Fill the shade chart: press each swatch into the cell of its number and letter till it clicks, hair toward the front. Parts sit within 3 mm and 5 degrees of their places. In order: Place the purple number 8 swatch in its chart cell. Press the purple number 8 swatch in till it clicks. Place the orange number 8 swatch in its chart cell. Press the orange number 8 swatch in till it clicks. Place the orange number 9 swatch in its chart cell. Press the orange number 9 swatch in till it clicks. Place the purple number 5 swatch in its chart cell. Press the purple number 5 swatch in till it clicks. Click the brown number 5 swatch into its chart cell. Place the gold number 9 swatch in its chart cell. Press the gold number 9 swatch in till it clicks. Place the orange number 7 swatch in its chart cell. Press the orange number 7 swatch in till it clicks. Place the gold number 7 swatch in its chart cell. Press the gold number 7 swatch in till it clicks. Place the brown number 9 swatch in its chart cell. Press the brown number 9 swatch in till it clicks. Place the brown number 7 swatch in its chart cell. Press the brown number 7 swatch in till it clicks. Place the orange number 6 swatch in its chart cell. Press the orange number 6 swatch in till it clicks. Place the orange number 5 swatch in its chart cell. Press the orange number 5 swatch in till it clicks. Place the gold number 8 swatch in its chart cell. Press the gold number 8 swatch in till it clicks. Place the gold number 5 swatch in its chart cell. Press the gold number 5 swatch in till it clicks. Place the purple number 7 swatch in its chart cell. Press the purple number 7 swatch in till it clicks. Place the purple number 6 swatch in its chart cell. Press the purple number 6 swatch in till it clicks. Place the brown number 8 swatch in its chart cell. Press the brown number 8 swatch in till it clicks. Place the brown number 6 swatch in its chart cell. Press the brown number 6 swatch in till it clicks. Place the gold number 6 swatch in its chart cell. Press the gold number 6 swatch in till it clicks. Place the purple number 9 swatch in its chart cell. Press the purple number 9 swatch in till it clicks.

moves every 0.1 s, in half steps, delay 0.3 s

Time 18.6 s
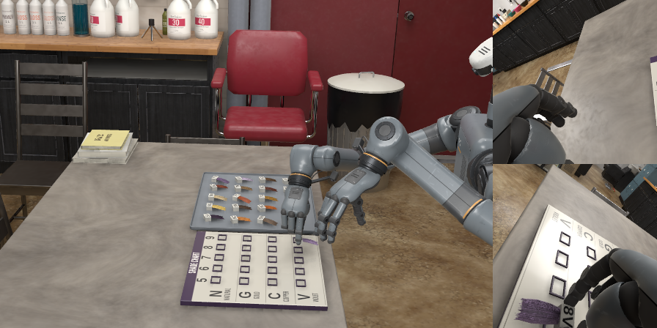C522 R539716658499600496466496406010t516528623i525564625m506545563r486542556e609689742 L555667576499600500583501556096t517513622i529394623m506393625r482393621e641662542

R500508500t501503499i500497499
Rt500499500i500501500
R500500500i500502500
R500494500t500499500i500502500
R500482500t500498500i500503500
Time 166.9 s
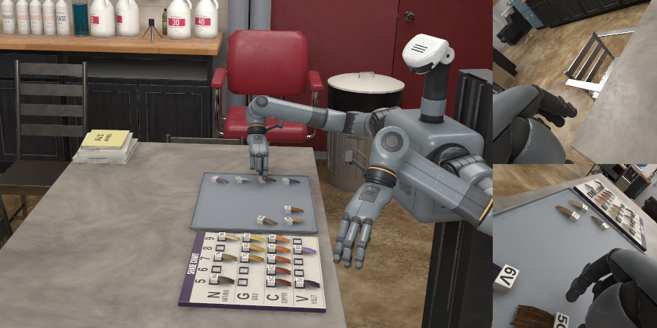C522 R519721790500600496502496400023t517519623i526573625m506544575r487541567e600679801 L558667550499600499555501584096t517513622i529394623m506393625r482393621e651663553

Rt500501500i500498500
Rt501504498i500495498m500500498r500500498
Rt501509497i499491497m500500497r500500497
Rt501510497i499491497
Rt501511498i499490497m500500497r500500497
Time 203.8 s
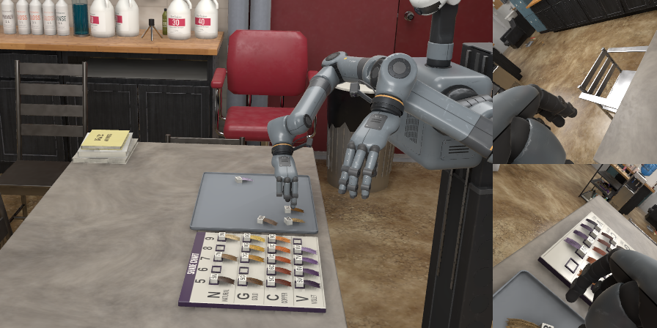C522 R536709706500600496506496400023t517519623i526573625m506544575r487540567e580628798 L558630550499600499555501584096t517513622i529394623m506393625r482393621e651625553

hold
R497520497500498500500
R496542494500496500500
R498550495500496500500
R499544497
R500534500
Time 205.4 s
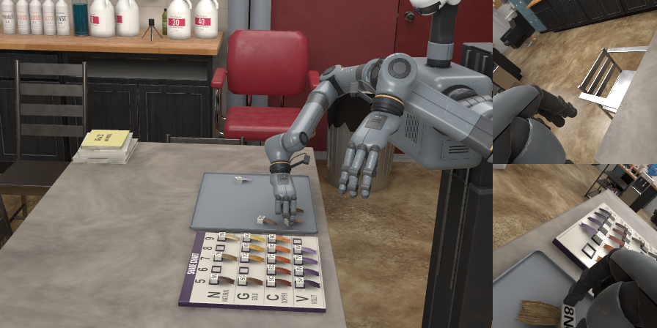C522 R535723705500600496509496400011t516527624i525565625m506544575r487540567e579638795 L558630550499600499555501584096t517513622i529394623m506393625r482393621e651625553

R498486499m500500497r500500497
R495472496t502511498m500500497r500500497e493480502
R484458484500502500500t503511498m500500497r500500497
R470450470500504500500
R454452456500506500500m500500497r500501497
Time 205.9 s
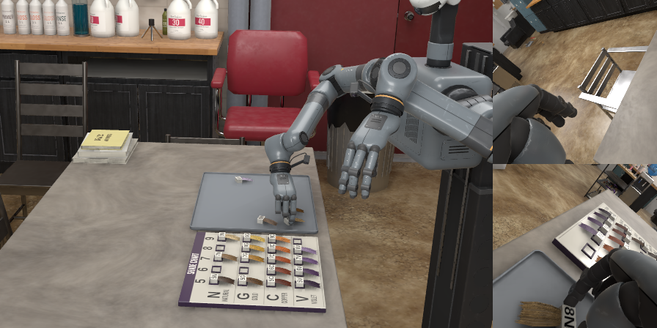C522 R535721705500600496509496400010t515527623i525564625m506544570r487540561e578636795 L558630550499600499555501584096t517513622i529394623m506393625r482393621e651625553

R441458444500508500500
R435466437500512500500m500500497
R432474434500514500500r500501499
R432484434500516500500
R430488433499518502500
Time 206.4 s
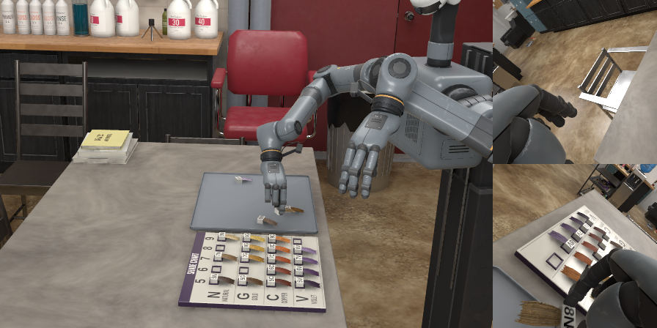C522 R524709694500600496503496400010t516527623i525564625m506544566r487541557e569640789 L558630551499600499555501584096t517513622i529394623m506393625r482393621e651625553

R430492433499518502500
R430498433499518502500
R428504433499518502500
R429506435501518503500
R438510442501518503500e466508433
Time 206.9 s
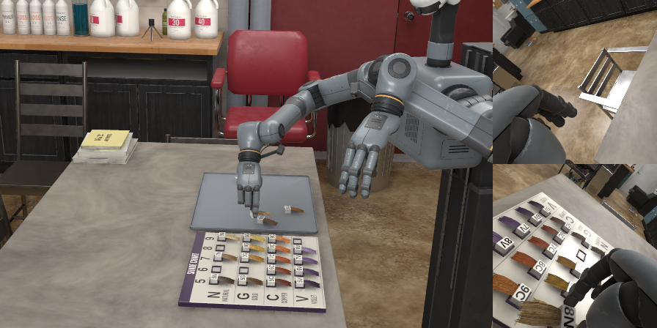C522 R505705676500600496487496401010t516527623i525564625m506544564r487542557e556648772 L558630550499600499555501584096t517513622i529394623m506393625r482393621e651625553

R446514449499516502500
R458518462499514502500
R471520473499512502500
R484518486499508502500
R491512495499504502500
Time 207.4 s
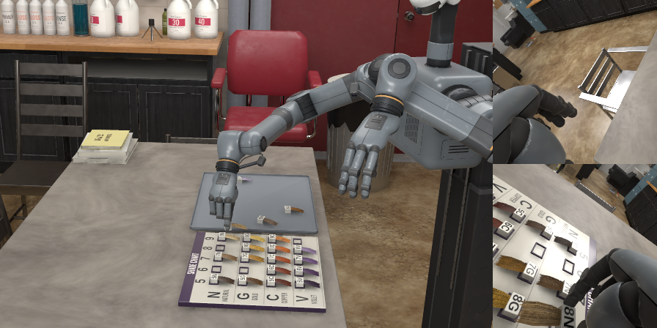C522 R488708660500600497471497404010t516527623i525564625m506544564r487542557e547651754 L558630550499600499555501584096t517513622i529394623m506393625r482393621e651625553

hold
R499504502
hold
R500500500
hold
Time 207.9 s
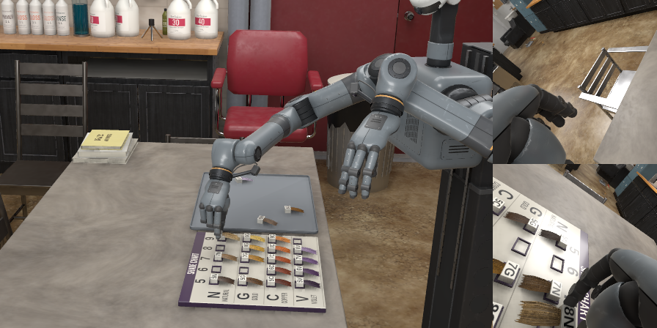C522 R484711657499600497467497406010t516527623i525564625m506544564r487542557e547653751 L558630550499600499555501584096t517513622i529394623m506393625r482393621e651625553

hold
R505518504500506500500
R510536508500510500500
R508538507
R503528503
R500518500
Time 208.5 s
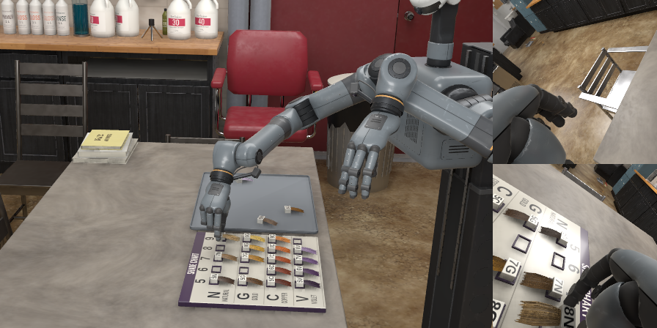C522 R486716658499600497463497407010t516527623i525564625m506544564r487542557e549655752 L558630550499600499555501584096t517513622i529394623m506393625r482393621e651625553

R500512500t502509498i499491497m500501499r500501500
R500508500t501503499i500497499m500501500r500501500
Rt500499500i500501500m500499500r500499500
R502498501t500499500i500501500m500499501r500499500
R502492501t500498500i500502500
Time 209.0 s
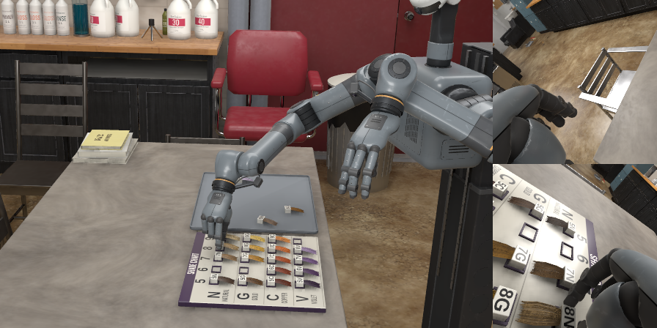C522 R485720658499600497462497407011t516527623i525564625m506545564r486543557e550657751 L558630550499600499555501584096t517513622i529394623m506393625r482393621e651625553

R500482500t500498500i500502500
R498472495t501494500i501506500m500500501r500500502
R489480477i501507500m500500505r500499505
R480494459m500499507r500499505
R483504464m500499507r500499506
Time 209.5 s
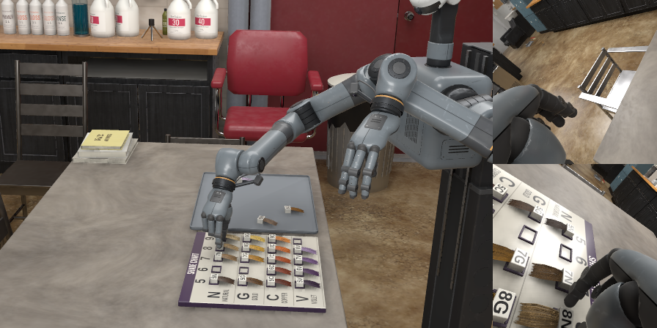C522 R485717658498600497462497407016t516523623i525568625m506544565r487542557e549656751 L558630550499600499555501584096t517513622i529394623m506393625r482393621e651625553

R491510482m500500505r500499505
R497516497m500501504
R499520502r500500502
R499528502r500500501
R497536501r500500501
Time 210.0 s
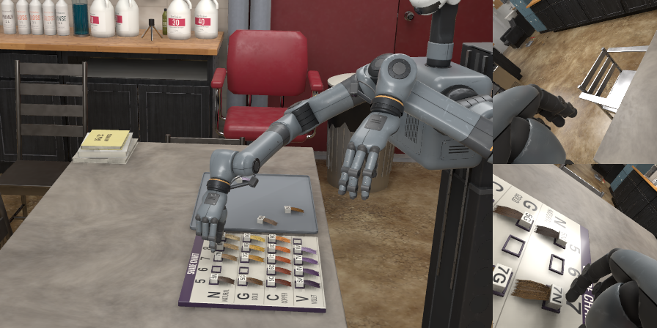C522 R482717651499600497463497407023t517519623i526573625m506543573r487540565e547655743 L558630550499600499555501584096t517513622i529394623m506393625r482393621e651625553

R499538504t500501501
hold
Rt500503501
hold
R500534506
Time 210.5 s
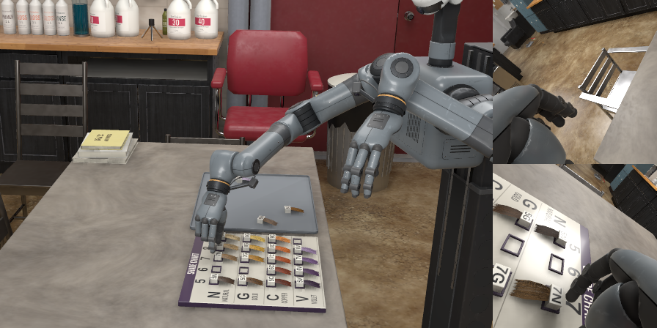C522 R482717651499600498463498407024t517518623i526573625m506544575r487540567e546655742 L559630551499600499555501584096t517513622i529394623m506393625r482393621e651625553

R501520504t500503501
R501506504
R501486504t500502500
R502464505
R513450517t500500499e499482540
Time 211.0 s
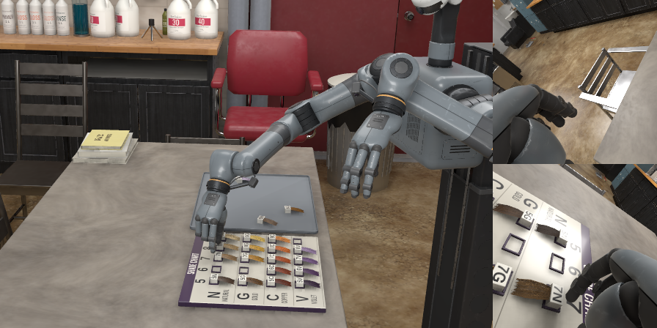C522 R482717651499600498463498407023t517520624i526573625m506544575r487540567e546655743 L558630550499600499555501584096t517513622i529394623m506393625r482393621e651625553

R524450536t500499500
R535462559498502499500t500498500
R544474579
R551482590501506498500
R554488593501508498500
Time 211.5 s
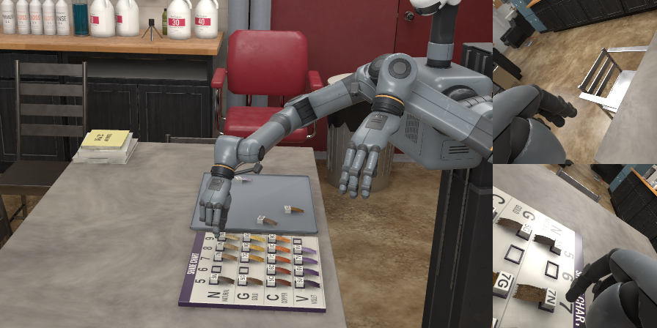C522 R488706661498600497462496408022t517520624i526573625m506544575r487540567e548652755 L558630550499600499555501584096t517513622i529394623m506393625r482393621e651625553

R556494594501510498500
R556500596501510498500
R554504595501512498500
R552508592501512498500
R547512584500512500500
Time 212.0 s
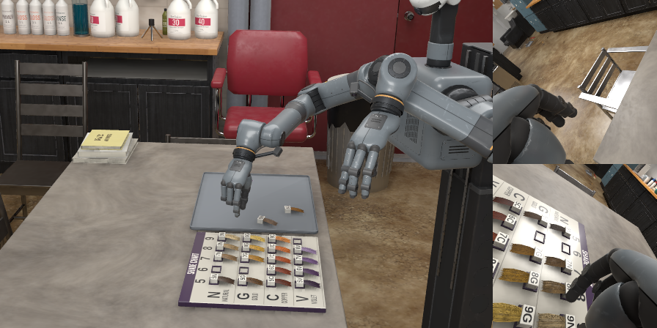C522 R501703684498600497455496411023t517519624i526573625m506544575r487540567e563647781 L558630550499600499555501584096t517513622i529394623m506393625r482393621e651625553

R541514571500512500500
R531516555501510498500
R524518540501508498500
R515518524501506498500
R506514513500504500500
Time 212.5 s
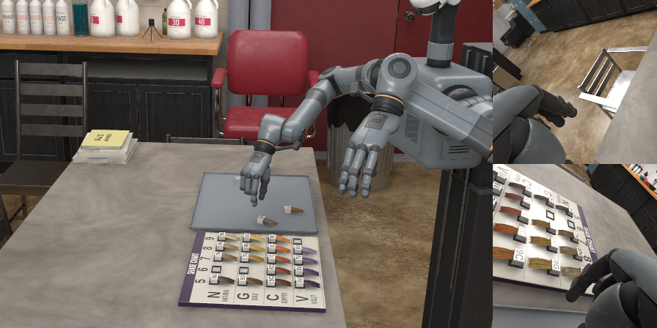C522 R513706705497600497445496416023t517519624i526573625m506544575r487540567e580637796 L558630551499600499555501584096t517513622i529394623m506393625r482393621e651625553

R501506504500502500500
R500502500
hold
hold
R496522501500496500500
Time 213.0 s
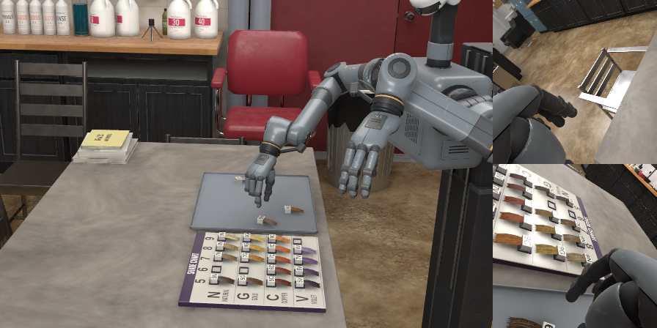C522 R515709708498600497443496418023t517519624i526573625m506544575r487540567e583636797 L558630550499600499555501584096t517513622i529394623m506393625r482393621e651625553

R494542500500494500500
R496546501
R498542499
R500536500
R500526500t500503500i500497500
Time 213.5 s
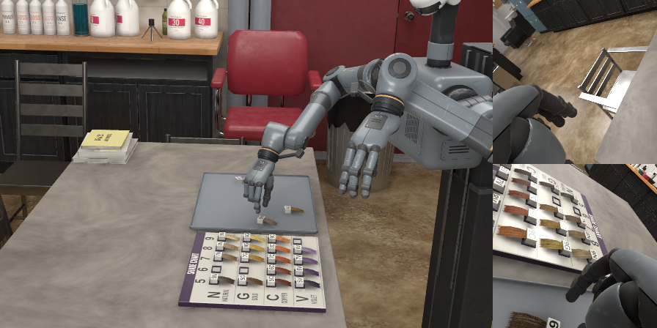C522 R514717708498600497445497417023t517519624i526573625m506544575r487540567e582640796 L558630550500600499555501584096t517513622i529394623m506393625r482393621e651625553

R500516500t500509500i499492500
R500510500t500512500i499488500
R500506500t500506500i499493500
Rt500504499i500496499m500500499r500500499
Rt501508497i500493497m500500497r500500497
